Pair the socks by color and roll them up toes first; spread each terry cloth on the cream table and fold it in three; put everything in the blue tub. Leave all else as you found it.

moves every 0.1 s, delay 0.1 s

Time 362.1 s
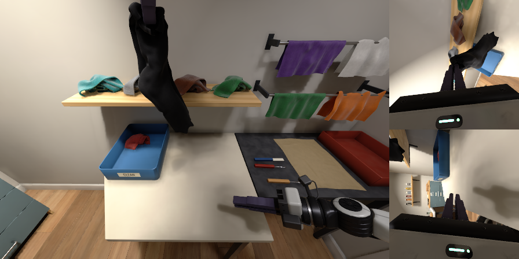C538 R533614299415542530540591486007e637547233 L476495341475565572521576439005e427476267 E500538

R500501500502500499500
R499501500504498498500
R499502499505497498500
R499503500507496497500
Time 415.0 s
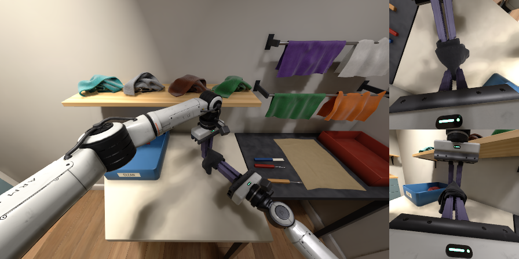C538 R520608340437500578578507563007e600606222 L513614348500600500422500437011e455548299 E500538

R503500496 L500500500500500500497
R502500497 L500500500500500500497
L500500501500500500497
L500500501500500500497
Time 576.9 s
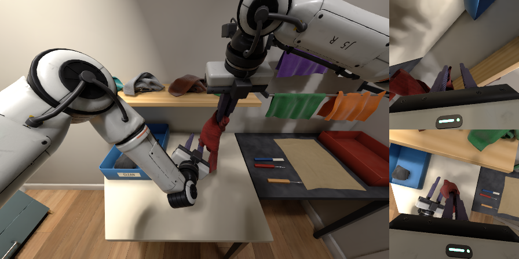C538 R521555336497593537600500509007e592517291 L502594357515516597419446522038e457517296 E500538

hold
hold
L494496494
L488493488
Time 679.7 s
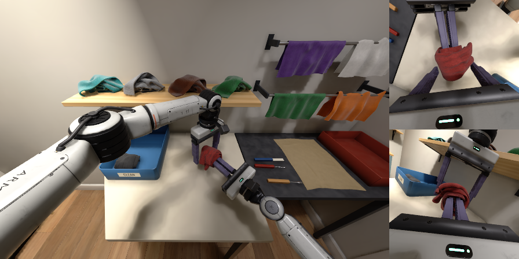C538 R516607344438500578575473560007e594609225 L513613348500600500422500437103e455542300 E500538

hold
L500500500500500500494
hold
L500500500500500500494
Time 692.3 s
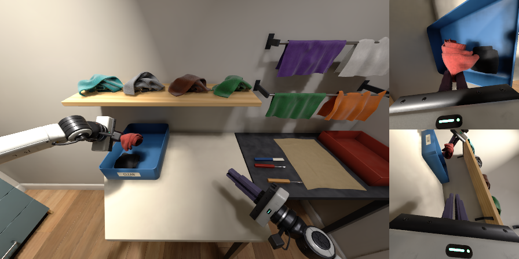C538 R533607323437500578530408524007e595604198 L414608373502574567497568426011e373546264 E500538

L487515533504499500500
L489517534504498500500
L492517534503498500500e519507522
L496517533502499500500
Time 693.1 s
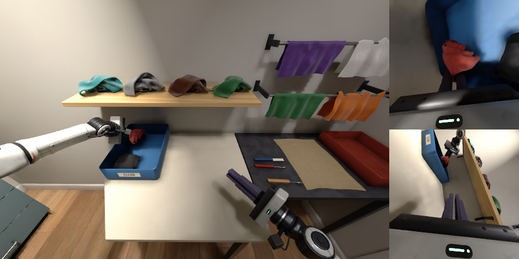C538 R533607323437500578530408524007e594604198 L408623401501570571499571430011e390554281 E500538

L501511518
L501506509
hold
L500499500501500500500
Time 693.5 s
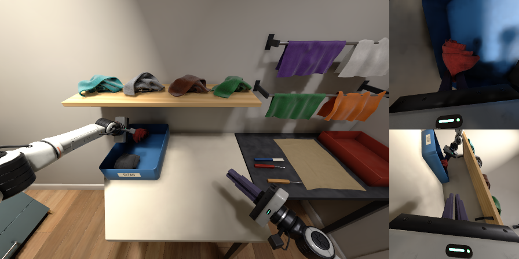C538 R533607323437500578530408524007e594604198 L408627408501570572499572430011e400558288 E500538

hold
hold
hold
hold
hold
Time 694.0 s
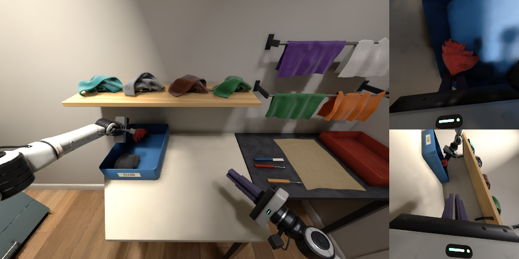C538 R533607323437500578530408524007e594604198 L408627408501569572499572431011e400558288 E500538

hold
hold
hold
hold
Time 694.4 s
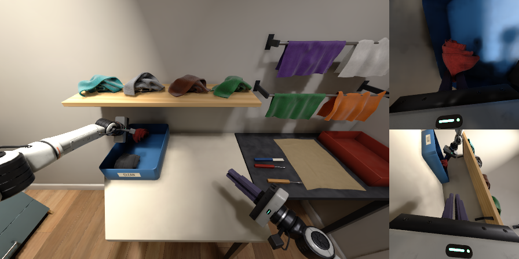C538 R533607323437500578530408524007e594604198 L408627408501569572499572431011e400558288 E500538

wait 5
L500503501
L500506502
L500508502
L499510502
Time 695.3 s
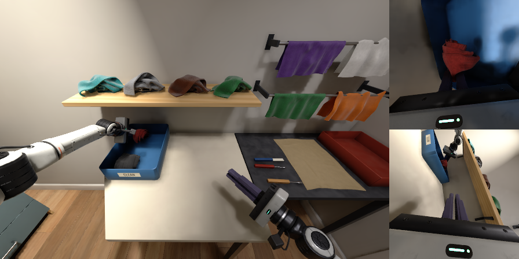C538 R533607323437500578530408524007e594604198 L408628408501570572499572430011e401559288 E500538

L500511501
L501509501
L500507501
L500507500
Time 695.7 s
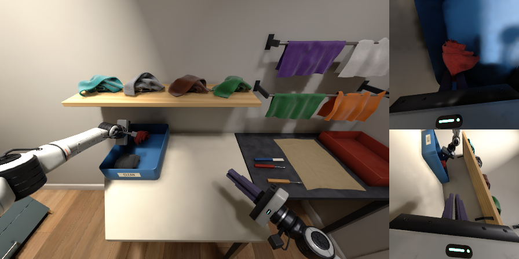C538 R533607323437500578530408524007e594604198 L408632409501570572499572431011e404561289 E500538

L500507497
L499506494
L499504492
L500503490
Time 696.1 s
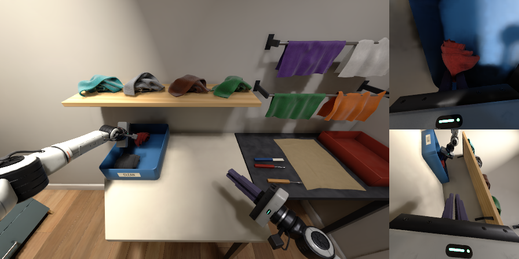C538 R533607323437500578530408524007e594604198 L408635407501569572499572431011e404563288 E500538

L500502490
L500501490
L500500490
L500499490
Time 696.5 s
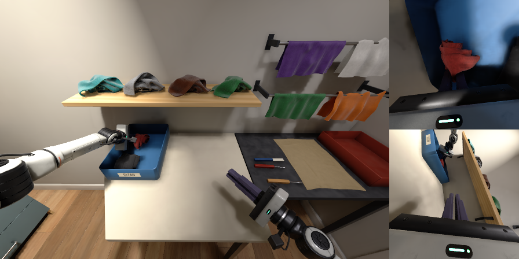C538 R533607323437500578530408524007e594604198 L408636403501569572499572431011e398562285 E500538

L500499490
L500500491
L500502492
L500504492
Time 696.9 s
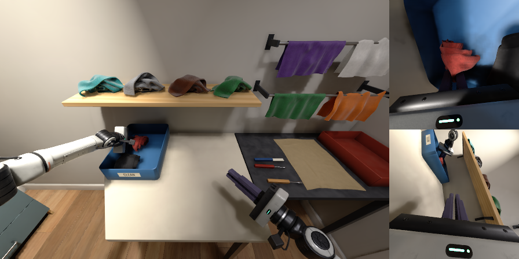C538 R533607323437500578530408524007e594604198 L408636399501569572499572431011e393561282 E500538

L499504493
L500504495
hold
hold
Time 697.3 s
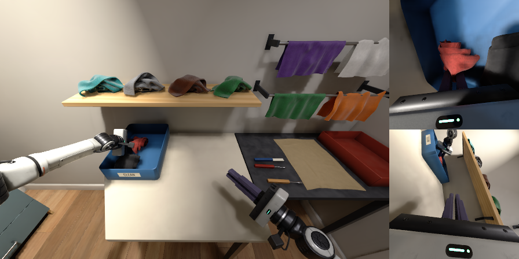C538 R533607323437500578530408524007e594604198 L408638396501569572499572431011e391562280 E500538

hold
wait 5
L500499501500500500516
L500497502
L500497503
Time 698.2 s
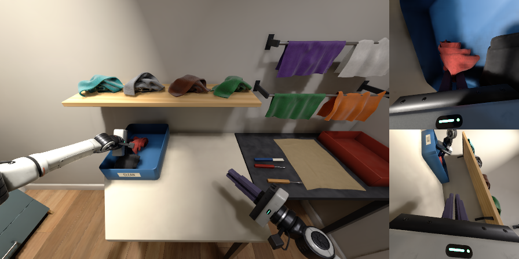C538 R533607323437500578530408524007e594604198 L408638396501569572499572431011e391562280 E500538

L500498503
hold
hold
hold
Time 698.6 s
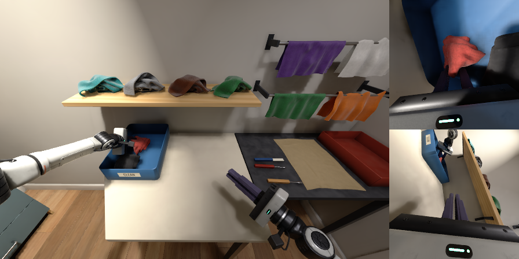C538 R533607323437500578530408524007e594604198 L408637397501569572499572431027e392561281 E500538

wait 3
L500497502500500499526
L501495504
L501495505
L501495505
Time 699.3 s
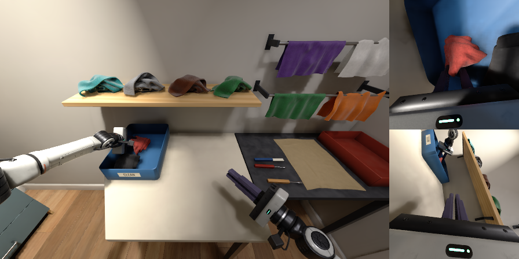C538 R533607323437500578530408524007e594604198 L408636398501569572500572431027e392561281 E500538

hold
hold
hold
hold
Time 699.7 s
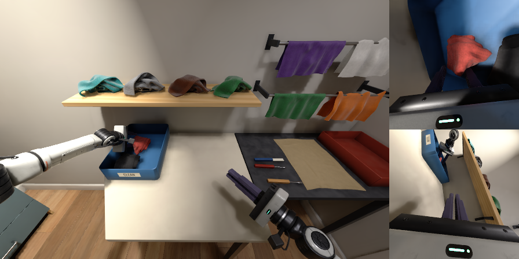C538 R533607323437500578530408524007e594604198 L408634399501569572500572431053e393560282 E500538

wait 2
L499499497
L498497493
L498495489500499501500
L499494486
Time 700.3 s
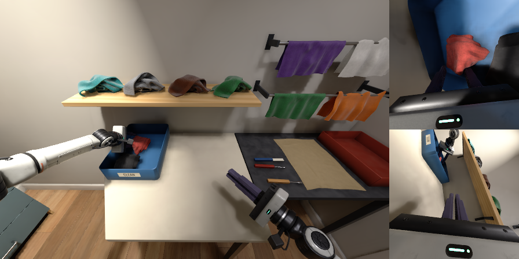C538 R533607323437500578530408524007e594604198 L408634397501569572500572431053e391560281 E500538

L499493485499500500500
L499492486e487490490
L500491487499500500500
L501491487498500500500
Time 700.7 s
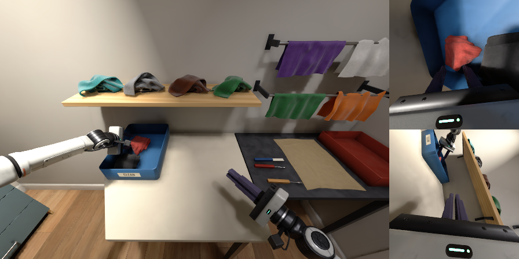C538 R533607323437500578530408524007e594604198 L407630391500570571500571430053e385557276 E500538

L501490487498500500500
L501490487498500500500
L501489488498500500500
L501488489498500500500
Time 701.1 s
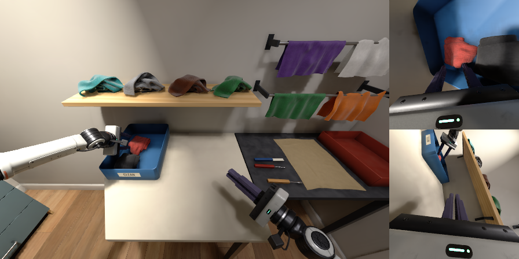C538 R533607323437500578530408524007e594604198 L408626385500572569500569428053e381554272 E500538

L501487489498500500500
L502487490498500500500
L502489492498500500500
L502493494
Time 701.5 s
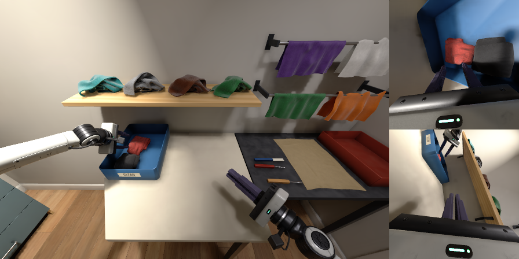C538 R533607323437500578530408524007e594604198 L408620380500574567500567426053e378551269 E500538

L501497497
hold
hold
hold
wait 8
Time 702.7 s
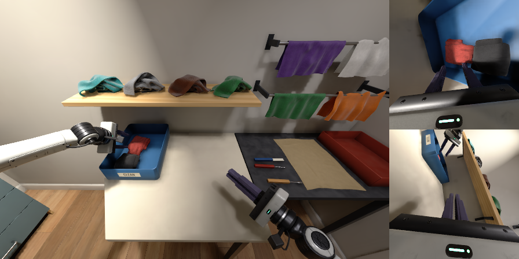C538 R533607323437500578530408524007e594604198 L409619379500574567500567426053e377550268 E500538

hold
L502501504499500500494
L505502509498501500500
L508504515498501500494
L509507518498500500500
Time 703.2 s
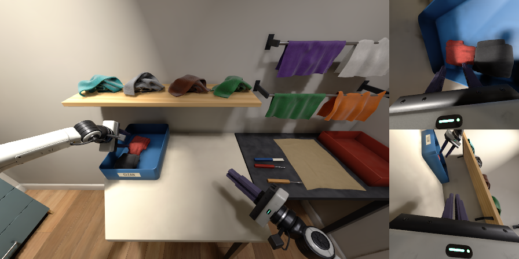C538 R533607323437500578530408524007e594604198 L410619382500576565499565424051e379550271 E500538

L508509518497500500494
L507510517497500500500
L507511517498500500500
L506512517499500500494
